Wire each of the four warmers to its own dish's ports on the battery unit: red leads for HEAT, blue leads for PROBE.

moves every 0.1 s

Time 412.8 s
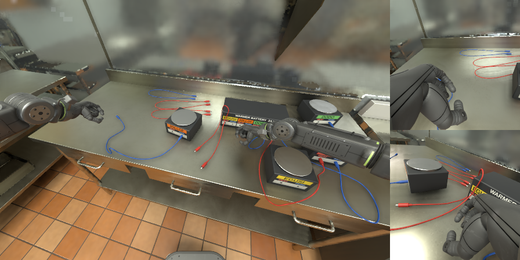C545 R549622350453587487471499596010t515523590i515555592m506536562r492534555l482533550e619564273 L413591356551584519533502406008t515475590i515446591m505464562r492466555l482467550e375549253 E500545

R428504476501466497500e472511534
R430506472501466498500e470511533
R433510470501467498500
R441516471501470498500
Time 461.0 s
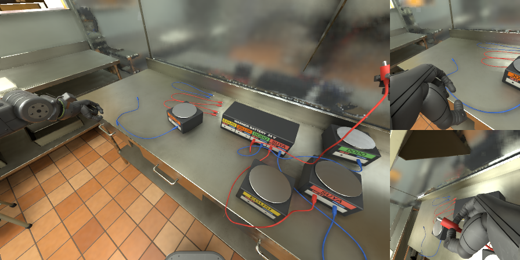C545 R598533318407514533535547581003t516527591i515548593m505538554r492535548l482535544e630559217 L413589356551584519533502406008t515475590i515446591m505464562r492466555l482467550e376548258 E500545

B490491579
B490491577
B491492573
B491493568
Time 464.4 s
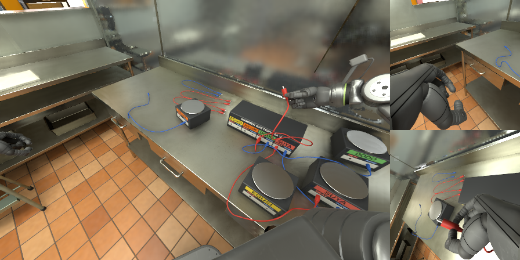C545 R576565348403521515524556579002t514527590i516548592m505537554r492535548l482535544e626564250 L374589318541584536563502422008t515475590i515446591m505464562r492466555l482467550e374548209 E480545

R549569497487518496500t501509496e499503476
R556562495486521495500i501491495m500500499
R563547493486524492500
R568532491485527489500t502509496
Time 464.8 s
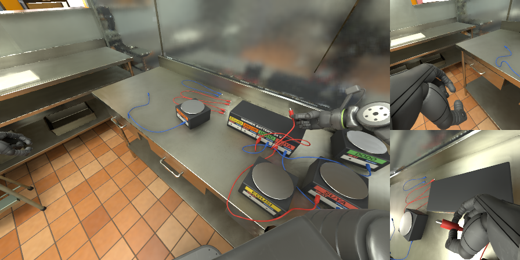C545 R590584348408527529539564566002t514528590i517548592m505538553r491536547l482535543e626565243 L374589318541584536563502422008t515475590i515446591m505464562r492466555l482467550e374548209 E480545

R570516489484529486500e500481483
R570505487483530483500
R569498486483530481500
R567496485482530479500
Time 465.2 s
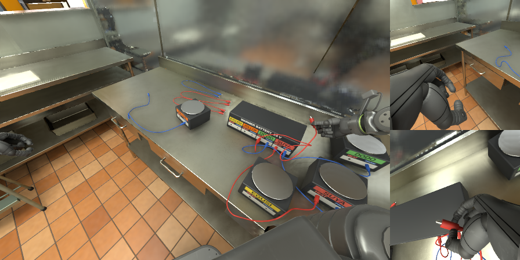C545 R615592345429549550568565534002t514528590i518547592m505538553r491536547l482535543e626559238 L374590318541584535563502422008t515475590i515446591m505464562r492466555l482467550e374549209 E480545

R565494484480529478500
R563494482479529478500
R562497480477529480500e500469517
R561501478476529481500e498462523
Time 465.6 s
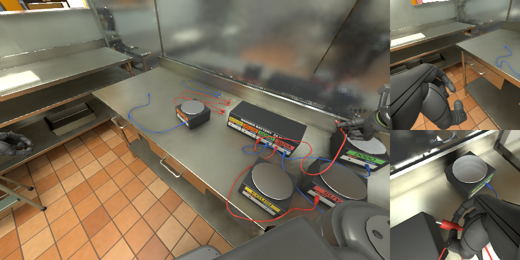C545 R637592339459574554586551496002t514528590i518547592m505538553r491536547l482535543e626550240 L374590318541584536563502422008t515475590i515446591m505464562r492466555l482467550e374549209 E480545

R560509476475529484500e496459529
R559518474476528487500e494461534
R556532472477526492500t503509497r500500499e493468540
R551545471480524495500e494482542
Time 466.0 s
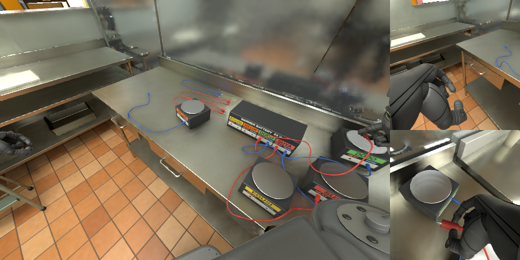C545 R657597330485590540585533459002t514528590i518547592m505538553r491536547l482535543e625537250 L374589318541584536563502423008t515475590i515446591m505464562r492466555l482467550e374548209 E480545

R540560475485519498500e497500540
R528571480490514499500
R516574487
R507571493
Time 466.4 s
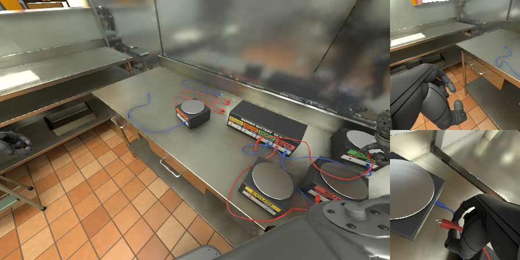C545 R668618323492595529577525441002t514528590i518548592m505538553r491536547l482535543e624539261 L374589318541584536563502422008t515475590i515446591m505464562r492466555l482467550e374548209 E480545

R502559497
R499546499
R499529499
Rt503510496
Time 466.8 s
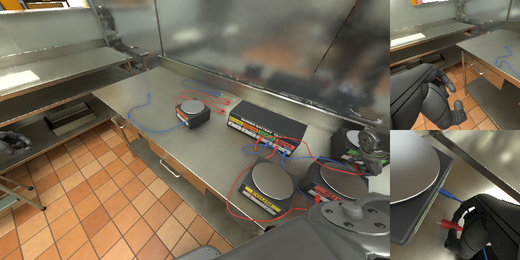C545 R668634323492596528576524440002t515528591i518547592m505538553r491536547l482535543e624546267 L374589318541584536563502422008t515475590i515446591m505464562r492466555l482467550e374548209 E480545

Rt501508496
R499501499500500500500t500505498i498494497
Rt500504498i499495497r500500501
Rm500500501l500500501
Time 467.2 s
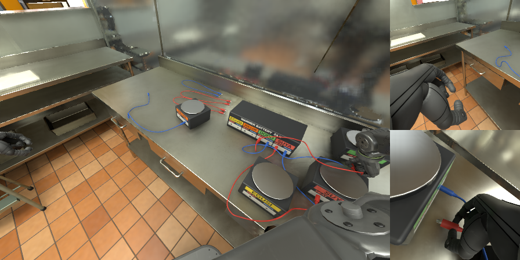C545 R668636323492596528576524440003t514527591i515548592m505538553r491536547l482535543e624547268 L374589318541584536563502422008t515475590i515446591m505464562r492466555l482467550e374548209 E480545

hold
Rr500500501
R499499499
R499498500
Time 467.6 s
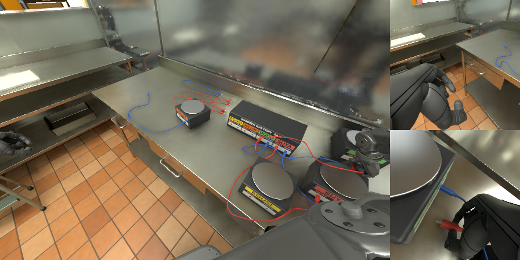C545 R668636323492596528576524440003t514527590i516548592m505538554r491536548l482535544e624547268 L374589318541584536563502422008t515475590i515446591m505464562r492466555l482467550e374548209 E480545

hold
hold
hold
hold
R500500498500500499500
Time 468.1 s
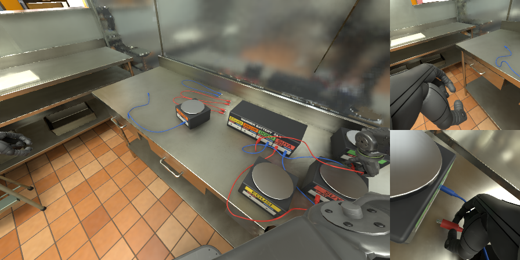C545 R668635323492596528576524440003t514527590i516548592m505538554r491536548l482535544e624547268 L374589318541584536563502422008t515475590i515446591m505464562r492466555l482467550e374548209 E480545

R500500498503500493500
R500500499506500487500
R500499499508500485500
R499499500507500486500
